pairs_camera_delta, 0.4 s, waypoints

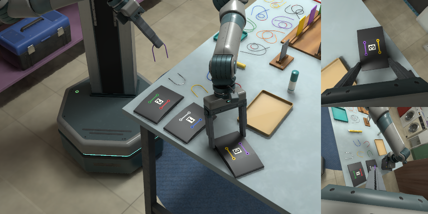R -8 -204 1459, 63 66 41, 34 23 -91, 2. L 220 103 1504, 13 86 49, -92 29 -27, 104. Camera 1159, -1 -70 -71

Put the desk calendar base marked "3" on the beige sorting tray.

R: position x=+0 y=+0 z=+0 grip=-2 | L: position x=+1 y=-4 z=-3 rotation rx=+0.1 ry=+0.0 rz=+0.0 grip=-10
